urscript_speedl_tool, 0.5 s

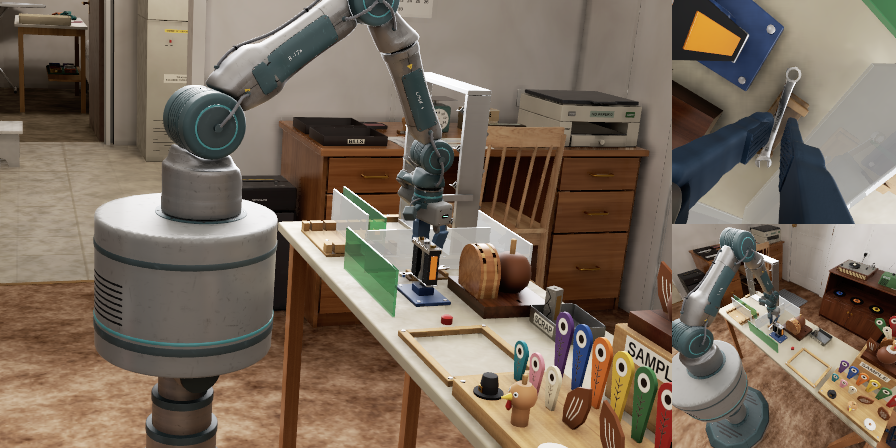R 234 617 1982, 1 100 8, -59 -6 80, 14. Base. Camera 658, 2 26 96, 100 -7 0

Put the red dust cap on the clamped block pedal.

speedl(in_tool([-0.007, 0.003, -0.167, 0.00, 0.00, -0.04]), a=5)
rq_move(154)
set_base([0.000, 0.000, 0.000])
